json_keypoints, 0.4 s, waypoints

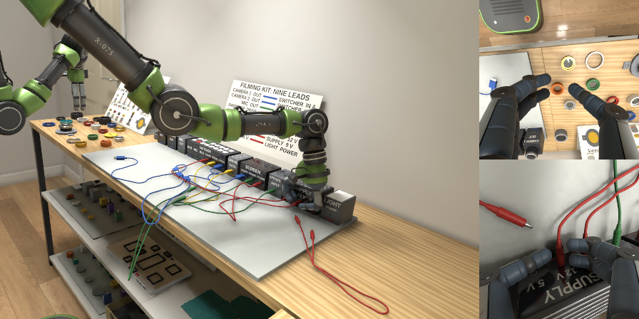R 633 -485 30, 3 34 -94, 2 94 34, 19, tips 0 -18 129, 12 17 131, -12 19 131. L 372 369 176, 0 1 -100, 18 98 1, 24, tips 0 21 146, 12 -19 147, -12 -20 147. Base. Camera -102 -966 447, 68 66 -33, 71 -70 7
{"right": {"points": [628.9, -525.6, 142.5, 632.2, -503.3, 23.1, 632.8, -466.6, 36.3], "thumb": [0.0, -17.9, 129.1], "index": [11.5, 17.0, 130.7], "middle": [-11.5, 19.4, 130.6]}, "left": {"points": [371.4, 368.8, 295.8, 375.7, 391.1, 175.9, 367.9, 347.7, 175.6], "thumb": [0.0, 21.4, 145.6], "index": [11.5, -19.4, 146.7], "middle": [-11.5, -20.1, 146.7]}, "base": [0.0, 0.0, 0.000]}

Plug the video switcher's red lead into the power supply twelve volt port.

{"right": {"points": [630.3, -522.9, 136.0, 629.8, -499.8, 16.6, 629.0, -463.5, 29.9], "thumb": [0.0, -18.1, 129.2], "index": [11.5, 16.7, 131.1], "middle": [-11.5, 17.9, 130.9]}, "left": {"points": [371.4, 368.8, 295.8, 375.7, 391.2, 175.9, 367.9, 347.4, 175.7], "thumb": [0.0, 21.2, 145.6], "index": [11.5, -19.3, 146.1], "middle": [-11.5, -20.3, 146.9]}, "base": [-0.2, 0.0, 0.000]}
